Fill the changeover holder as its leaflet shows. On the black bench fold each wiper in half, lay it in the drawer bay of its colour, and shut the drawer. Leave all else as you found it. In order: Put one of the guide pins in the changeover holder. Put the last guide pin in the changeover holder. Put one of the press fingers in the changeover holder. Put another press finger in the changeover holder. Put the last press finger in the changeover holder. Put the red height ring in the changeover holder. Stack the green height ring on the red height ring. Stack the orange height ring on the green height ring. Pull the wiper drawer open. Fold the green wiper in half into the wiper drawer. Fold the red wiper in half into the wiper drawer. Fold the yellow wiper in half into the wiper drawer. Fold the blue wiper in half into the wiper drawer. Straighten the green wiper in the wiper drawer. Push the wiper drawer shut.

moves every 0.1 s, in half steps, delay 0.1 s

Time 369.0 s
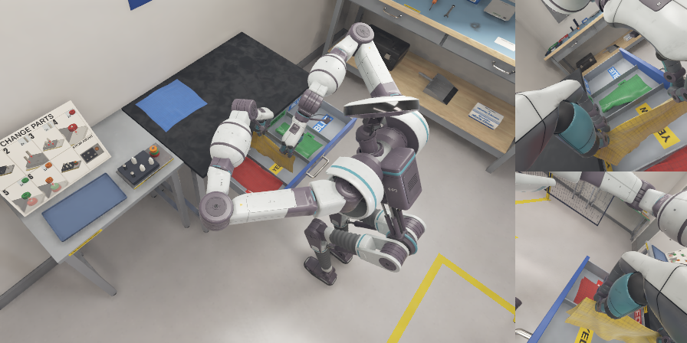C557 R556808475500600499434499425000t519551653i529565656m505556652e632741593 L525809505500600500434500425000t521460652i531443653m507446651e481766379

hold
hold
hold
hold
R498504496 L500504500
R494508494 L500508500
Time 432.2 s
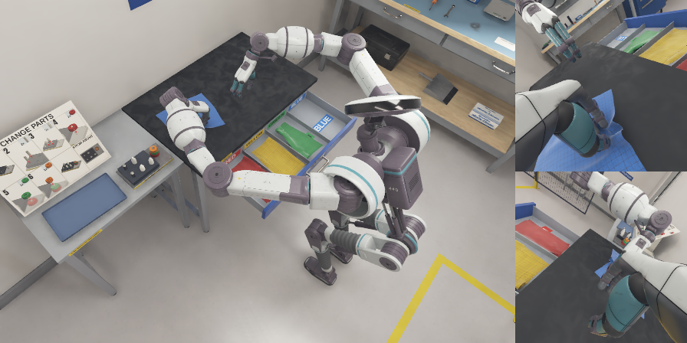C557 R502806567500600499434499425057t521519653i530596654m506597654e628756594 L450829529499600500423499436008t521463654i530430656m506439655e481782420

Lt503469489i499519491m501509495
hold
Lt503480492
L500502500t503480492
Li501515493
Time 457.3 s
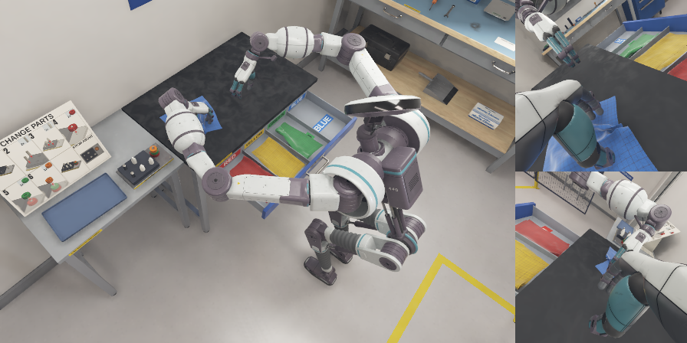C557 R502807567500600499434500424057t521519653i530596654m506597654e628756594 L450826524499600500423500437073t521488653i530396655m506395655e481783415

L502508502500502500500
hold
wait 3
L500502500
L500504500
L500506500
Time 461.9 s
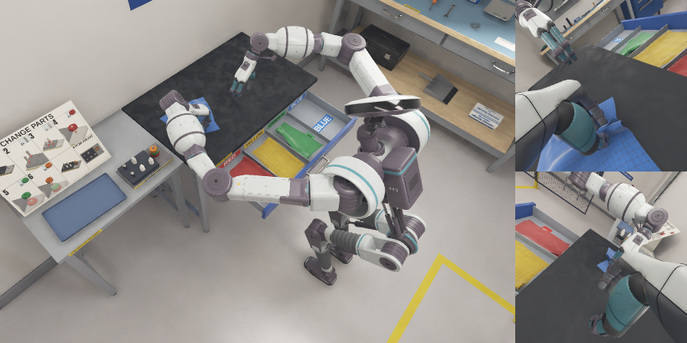C557 R502806567500600499434499424057t521519653i530596654m506597654e628756594 L451829524500600500422500437012t521460654i530426655m506430655e481785416

Lt500493499m500506499
Lt500492499m500507499
L498504500t500493499m500501499
Lt500493499
Lt500494498i499504499m500504498
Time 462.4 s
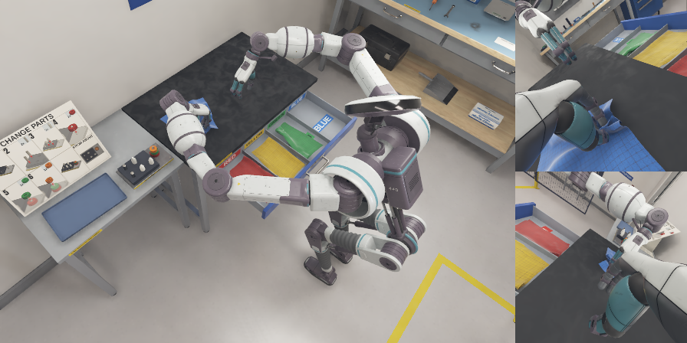C557 R502806567500600499434499425057t521519653i530596654m506597654e628756594 L451829524499600500422500438004t522454654i530425655m506434655e481785416

Lt501485494i499511497m500508497
Lt502475489i499517494m501512495
Lt503472488i500517493m501512494
Lm501511495
hold
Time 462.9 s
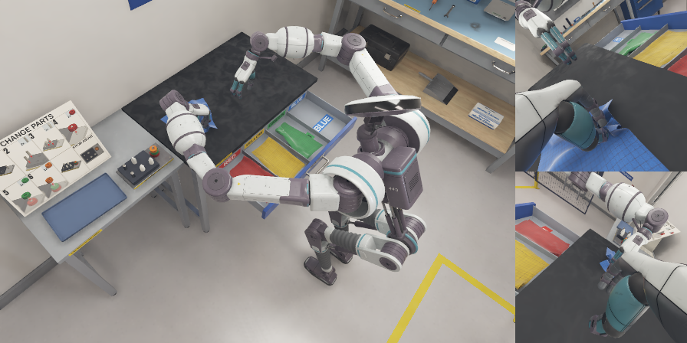C557 R502806567500600499434499425057t521519653i530596654m506597654e628756594 L451829524499600500422500438000t522451653i530430654m506435655e481785416

hold
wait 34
L500500498
L502498496
L506498494
L508496492
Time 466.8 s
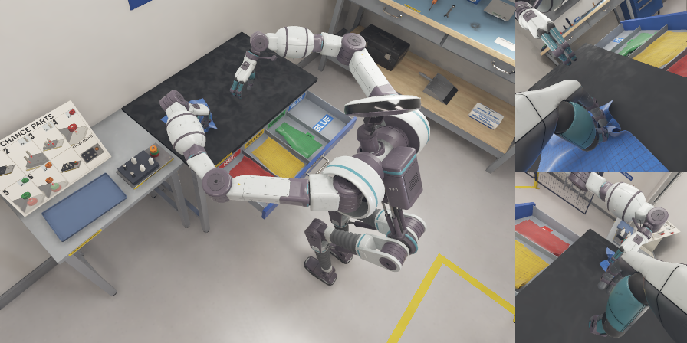C557 R502807567500600499434499424057t521519653i530596654m506597654e628756594 L451828524499600500422500437000t522451653i531430654m506435655e481785415

L513496489500498500500
L517496485
L519500483
L519498483500498498500
L521500485
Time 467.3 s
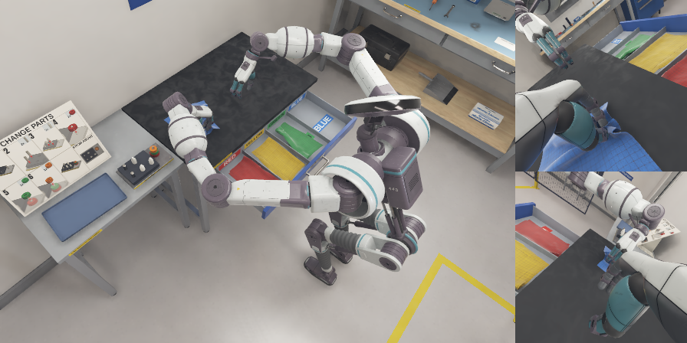C557 R502807567500600499434499424057t521519653i530596654m506597654e628756594 L455828520499600500423499437000t522451653i531430654m506435655e481786410

L519500485500498500500
L519500485
L519498485
L519500485500498498500e499496476
L517500483
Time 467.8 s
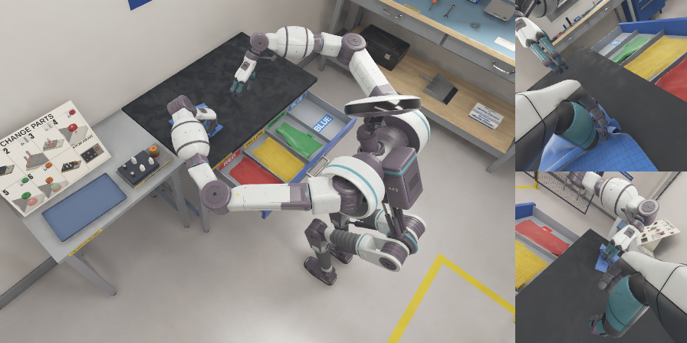C557 R502807567500600499434499424057t521519653i530596654m506597654e628756594 L460828516499600500424499436000t522451653i531430654m506435655e481787403

L519498485
L519500485
L519500485498498500500
L519500483
L519500483500498498500
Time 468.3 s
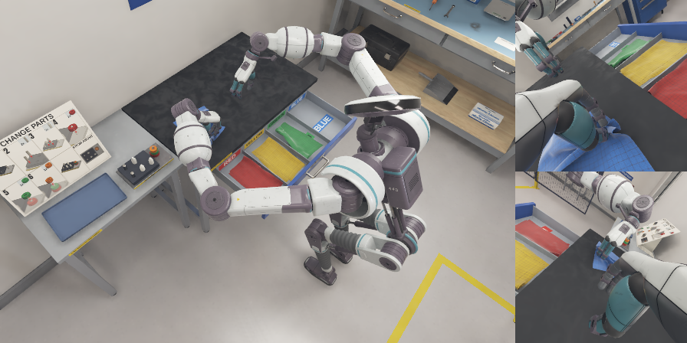C557 R502807567500600499434499424057t521519653i530596654m506597654e628756594 L465828512499600499425499434000t522451653i531430654m506435655e481787397

L519500483
L521500485
L519498485500498500500
L519498485
L519500485
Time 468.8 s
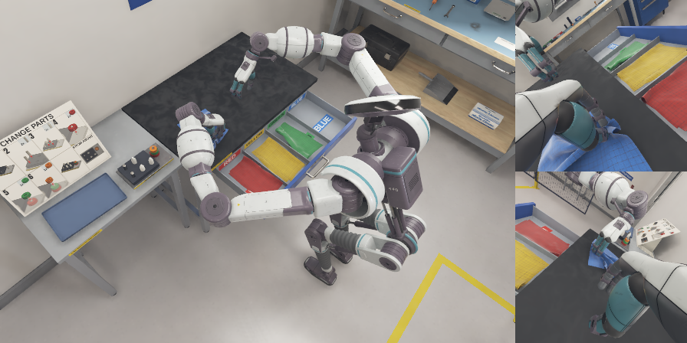C557 R502807567500600499434499424057t521519653i530596654m506597654e628756594 L470827508500600499426499433000t522451653i531430654m506435655e481787390

L519502485500498498500e501494478
L519500485
L517498485
L513498487500500500500
L508500490
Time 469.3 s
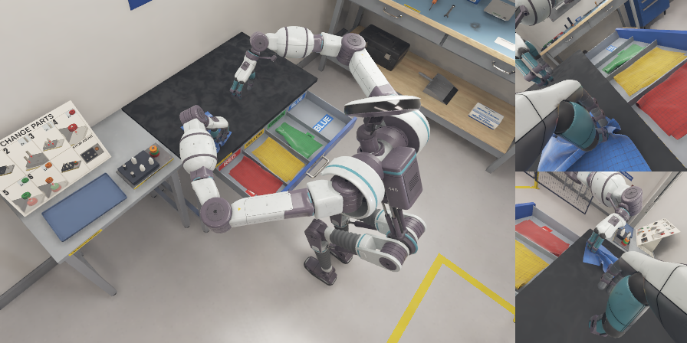C557 R502807567500600499434499424057t521519653i530596654m506597654e628756594 L475827504500600499426500432000t522451653i531430654m506435655e482786385

L508500494
hold
L500500500500498500500
hold
hold
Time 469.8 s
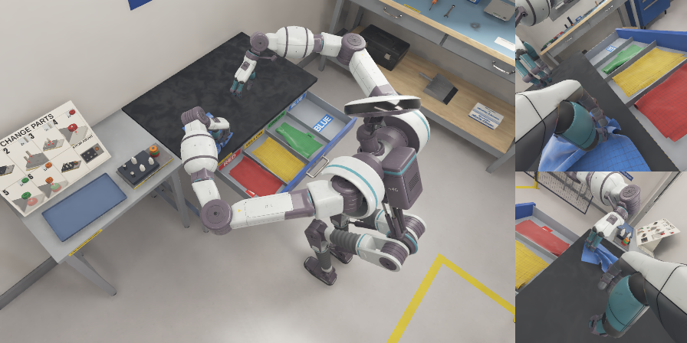C557 R502807567500600499434499425057t521519653i530596654m506597654e628756594 L476827503500600499427500432000t522451653i531430654m506435655e482786383

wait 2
L500502500
hold
L500504500
L500504500
L500506500
L500506500
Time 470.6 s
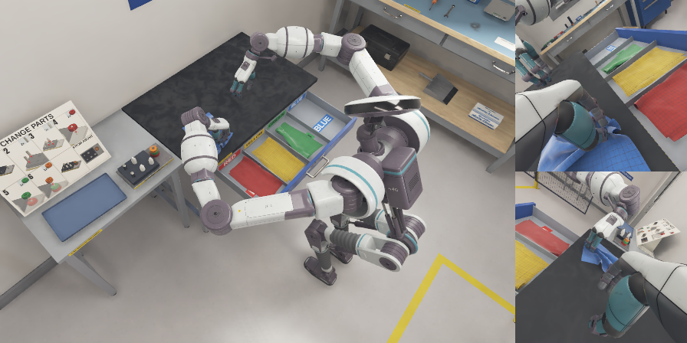C557 R502807567500600499434500424057t521519653i530596654m506597654e628756594 L476828503500600499427500432000t522451653i531430654m506435655e482787383

L500506500
L500506500
L500500500
hold
hold
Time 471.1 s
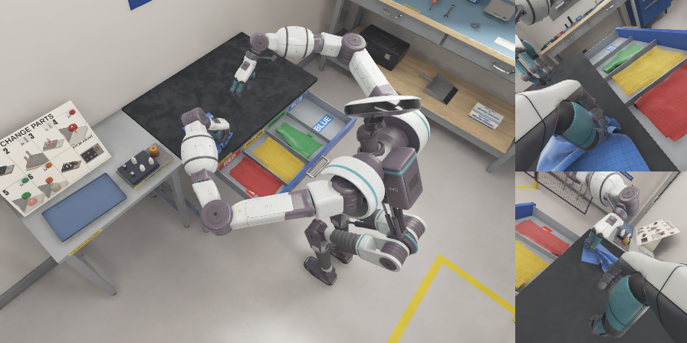C557 R502807567500600499434499424057t521519653i530596654m506597654e628756594 L476828503500600499427500432000t522451653i531430654m506435655e482787382

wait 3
Lt502480493i499509497m500505497
Lt499512503i499482505m499477504
Lt499546503i499451503m500447502
Lt499561500i500443499m501442500
Li500452493m501454497
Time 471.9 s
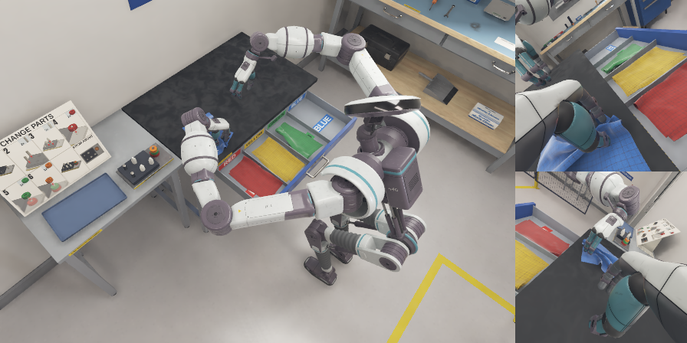C557 R502807567500600499434500424057t521519653i530596654m506597654e628756594 L476828503500600499427500431051t521474657i530400659m505405658e482787382

L502502502t500527495i500480495m501469494
Li500495498m500487496
Li500501501m500497499
Lm500504501
hold
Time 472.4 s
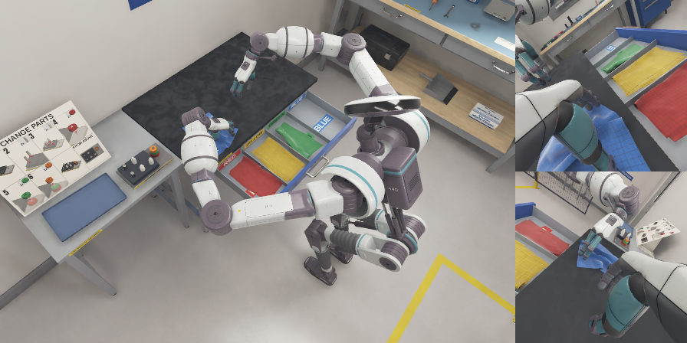C557 R502807567500600499434499424057t521519653i530596654m506597654e628756594 L476828503500600499427500432119t521513652i530370653m506367653e482787383

hold
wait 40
L502500500
L504500502
L504500504
L504500504
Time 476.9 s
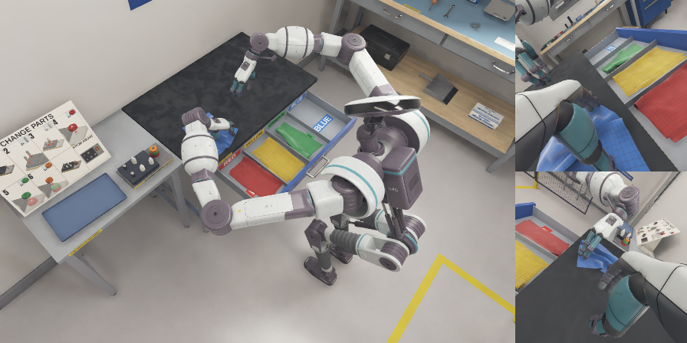C557 R502807567500600499434500424057t521519653i530596654m506597654e628756594 L477828503500600499427500431119t521514652i530370653m506369654e482787383

hold
L504500502
L504500504
L504500504
L504500504
